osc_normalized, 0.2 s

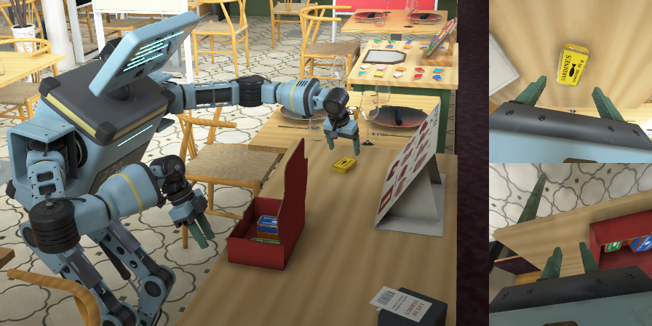R 508 -188 883, 44 6 -89, -13 99 0, 34. L 642 557 856, 6 34 -94, -99 17 0, 88. Base. Camera 1196 -1307 1692, -41 81 -42, 90 44 -4

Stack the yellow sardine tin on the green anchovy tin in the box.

[0.000, 0.000, 0.000, 0.000, 0.000, 0.000, 0.38, 0.020, -0.006, -0.137, 0.000, 0.000, 0.000, -0.61, 0.000, 0.000, 0.000]
